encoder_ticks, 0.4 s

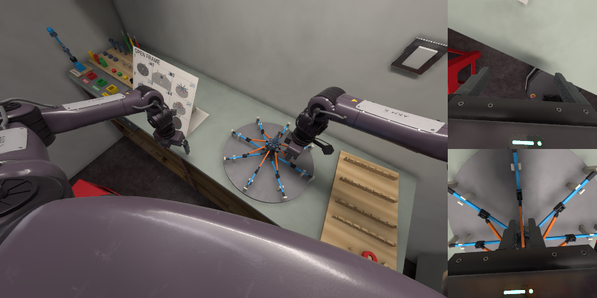R joints 84 32 -105 86 -71 -4 75, 505 -152 877, 0 0 -100, -93 36 0, 20. L joints 58 62 -82 94 -70 -16 118, 436 333 828, 0 0 -100, 0 -100 0, 110. Torso joints 789. Base. Camera 122 20 1483, 49 13 -86, 26 -96 0
2999,2412,855,3023,1241,1999,2898,20,2709,2754,1120,3112,1248,1871,3386,110,789,0,0,2048

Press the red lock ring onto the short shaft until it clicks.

3023,2601,816,3215,1261,1961,2872,60,2711,2756,1121,3115,1245,1872,3388,110,787,0,0,2048
